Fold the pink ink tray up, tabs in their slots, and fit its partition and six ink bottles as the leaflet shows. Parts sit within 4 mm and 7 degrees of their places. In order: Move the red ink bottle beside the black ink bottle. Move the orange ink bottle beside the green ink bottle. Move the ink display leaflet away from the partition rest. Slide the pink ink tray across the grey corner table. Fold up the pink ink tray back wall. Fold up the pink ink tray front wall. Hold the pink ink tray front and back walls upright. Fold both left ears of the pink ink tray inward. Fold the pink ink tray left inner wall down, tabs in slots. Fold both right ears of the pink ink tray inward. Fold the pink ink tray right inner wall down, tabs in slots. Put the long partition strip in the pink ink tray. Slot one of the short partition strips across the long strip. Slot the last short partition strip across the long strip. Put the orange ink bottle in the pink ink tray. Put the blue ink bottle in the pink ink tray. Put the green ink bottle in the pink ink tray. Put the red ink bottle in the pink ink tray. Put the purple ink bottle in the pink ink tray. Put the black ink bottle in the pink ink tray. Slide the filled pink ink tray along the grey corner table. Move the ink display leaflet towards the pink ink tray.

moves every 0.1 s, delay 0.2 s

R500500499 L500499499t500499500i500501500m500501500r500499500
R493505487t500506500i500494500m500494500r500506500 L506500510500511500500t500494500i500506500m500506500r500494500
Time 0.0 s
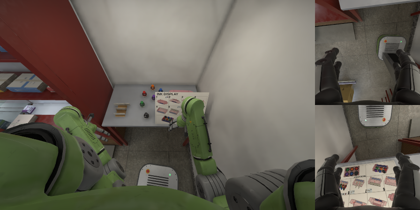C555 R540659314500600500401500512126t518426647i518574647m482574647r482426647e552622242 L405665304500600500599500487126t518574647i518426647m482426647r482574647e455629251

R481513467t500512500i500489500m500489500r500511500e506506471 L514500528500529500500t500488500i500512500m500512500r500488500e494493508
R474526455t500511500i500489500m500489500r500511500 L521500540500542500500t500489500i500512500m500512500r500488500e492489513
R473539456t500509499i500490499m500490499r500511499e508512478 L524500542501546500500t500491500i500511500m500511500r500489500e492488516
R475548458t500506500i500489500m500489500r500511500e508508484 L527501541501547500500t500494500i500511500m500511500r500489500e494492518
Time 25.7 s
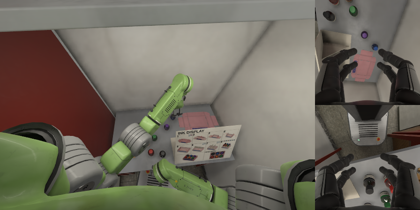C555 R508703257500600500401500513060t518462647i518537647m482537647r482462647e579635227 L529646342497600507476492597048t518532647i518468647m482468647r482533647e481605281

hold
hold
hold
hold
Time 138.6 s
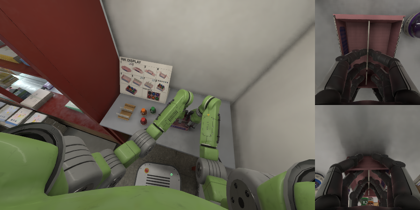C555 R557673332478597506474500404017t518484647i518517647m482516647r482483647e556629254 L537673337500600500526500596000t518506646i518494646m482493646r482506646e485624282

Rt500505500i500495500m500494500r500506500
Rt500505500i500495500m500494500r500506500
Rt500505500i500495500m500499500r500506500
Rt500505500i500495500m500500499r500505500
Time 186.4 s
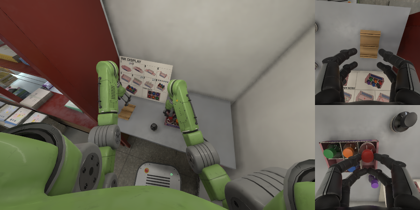C555 R525657338500600500403500526022t518482647i518519647m482506642r482493642e545613266 L443643354500600500404500526048t519532646i518468647m482468646r482532646e451605282

R501513499
hold
R501501498
hold
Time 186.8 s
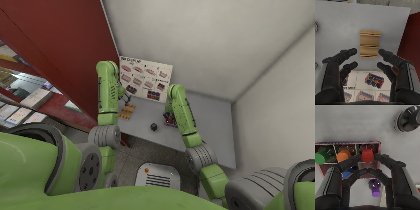C555 R525664338500600500403500526022t518482647i518519647m482506642r482493642e545618266 L443643354500600500404500526048t519532646i518468647m482468646r482532646e451605282

L501499499
R501499499
hold
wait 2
R500500499t500511496i500483494m500497499r500503499 L527504504
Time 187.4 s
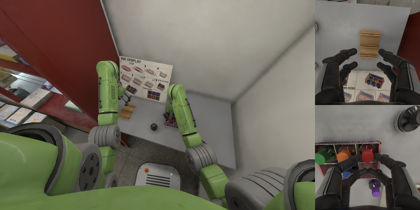C555 R525664338500600500403500526022t518482647i518519647m482506642r482493642e546618266 L443643354500600500404500526048t519532646i518468647m482468646r482532646e451604282

Rt500505499i500493498m500499500r500501500 L554509509
R501496499t500499500i500501500m500501500r500499500 L568512512
R501490499t500499500r500499500 L568511512e522506515
R500479499t500498500i500502500m500502500r500498500e500496501 L568511512e524499514
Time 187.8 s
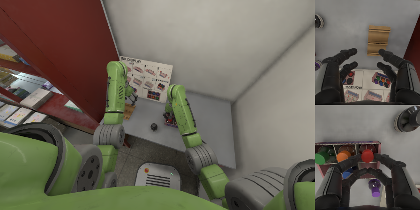C555 R525664338500600500403500526023t518481647i518520647m482507643r482493642e546618266 L457645357500600500404500526048t519532646i518468647m482468646r482532646e455606284

R503471498t500498500i500502500m500502500r500498500 L568511512501499499500e526499517
R522470492t500496500i500504500m500510502r500491502 L568512512
R544473486i500502500m500512503r500489503 L568511512
R559485480t500499499i500501499m500512503r500489503 L569511511
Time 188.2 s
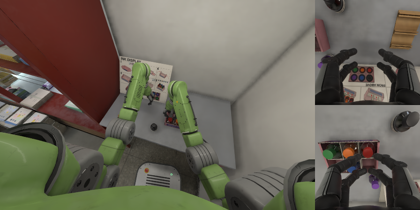C555 R526656338499600500403499525028t518479647i518522647m482509643r482491642e545616266 L484651363499600499403499526048t519532646i518468647m482468646r482532646e464608290

R565495478m500508502r500492502e517500479 L569511512e519501512
R567502478 L568511512
R567505478m500503501r500497501 L564510512
R566505479 L546505509
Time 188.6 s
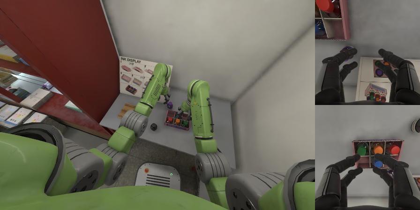C555 R550650330499600501403498526031t518477646i518524646m482521646r482479646e551612258 L511655368500600500403500525048t519532646i518468647m482468646r482532646e477607299

R566506478 L524504504
R566505477 L508501500
R561503478r500499500e511506500 Le502505501
R542501485
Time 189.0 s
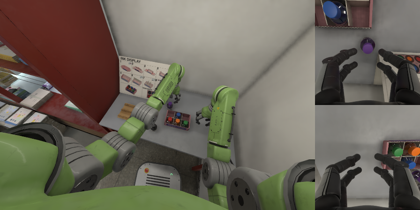C555 R577652322498600500403498525031t518477646i518524646m482523647r482477646e556612251 L527658371499600499403499525048t519532646i518468647m482468646r482532646e487603305

R520500493
R505500498
L499499500
hold
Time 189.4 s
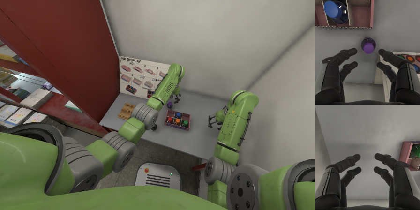C555 R592653317499600500403499526031t518477646i518524646m482523647r482476646e559614252 L527658371500600500403500525048t519532646i518468647m482468646r482532646e488604305

hold
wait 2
L498499499
R498499499 L497500500
hold
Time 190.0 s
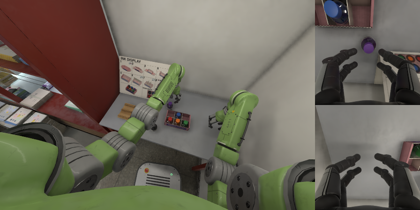C555 R592653317499600500403499526031t518477646i518524646m482523647r482476646e559614252 L528658371500600500403500525048t519532646i518468647m482468646r482532646e488604305

hold
hold
Rt500494500i500506500m500506500r500494500 L499509498t500495500i500506500m500505500r500495500
Rt500491500i500508500m500509500r500492500 L499518498t500489500i500511500m500511500r500489500
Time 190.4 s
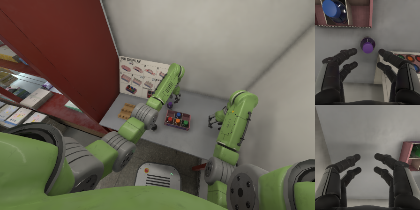C555 R592653317499600500403500526031t518477646i518524646m482523647r482476646e559614252 L527658372500600500403500525048t519532646i518468647m482468646r482532646e488604306

L498517498t500488500i500512500m500512500r500488500
L499508500500500500500t500488500i500512500m500512500r500488500
Rr500498500 L499503499t500499500i500502500m500502500r500498500
Lt500496498i500507497m500506498r500494498
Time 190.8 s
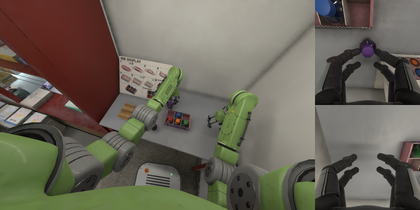C555 R592653317499600500403499526046t518469646i518531646m482531647r482469646e559614252 L527664371500600500403500525027t519521647i518478647m482477646r482522647e487607305

L499500499t500491497i500513495m500511496r500489496
Lt500488496i500516494m500514495r500486495
hold
Lt500488496i500518494m500507497r500493497
